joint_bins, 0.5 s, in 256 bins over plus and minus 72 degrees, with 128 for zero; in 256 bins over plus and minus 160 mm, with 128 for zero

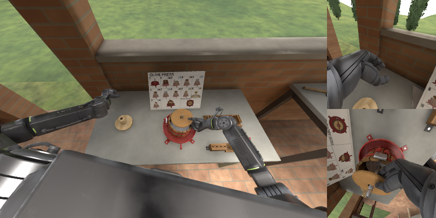R joints 10 31 -28 101 68 -65 128, 455 -75 193, 25 96 -14, -7 -12 -99, 7, tips 12 27 104, 21 47 106, 6 48 105, -8 36 47, -18 35 42. L joints 3 76 -35 120 -7 -56 153, 497 382 280, 70 -29 -66, -44 -89 -7, 26, tips 13 -20 104, 18 -59 106, 4 -58 105, -10 -59 102, -23 -60 91. Torso joints 877. Base. Camera 122 16 775, 54 11 -83, 20 -98 0

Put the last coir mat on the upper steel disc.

128 128 128 128 128 128 128 0 128 128 128 128 128 128 128 128 128 128 128 128 128 128 128 128 128 128 128 128 128 128 198 128 146 128 129 109 128 128 112 129 129 145 112 131 142 120 128 128 128 128
